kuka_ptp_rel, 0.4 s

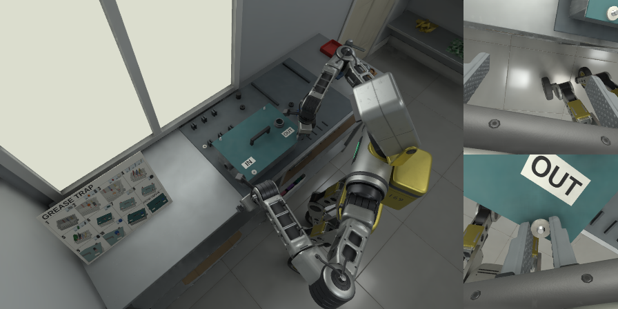R joints 99 42 -98 128 94 -85 64, 324 -120 180, 0 0 -100, 38 -92 0, 20. L joints -14 112 20 124 110 -65 14, 382 291 263, 24 -19 -95, -43 -90 7, 110. Torso joints 468. Base. Camera 285 668 1219, 22 -46 -86, -89 -45 1

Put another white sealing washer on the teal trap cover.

R: PTP_REL {A1 -0.44, A2 -0.01, A3 -0.36, A4 -0.02, A5 -0.64, A6 0.32, A7 0.01}
R: GRIP(35.4)
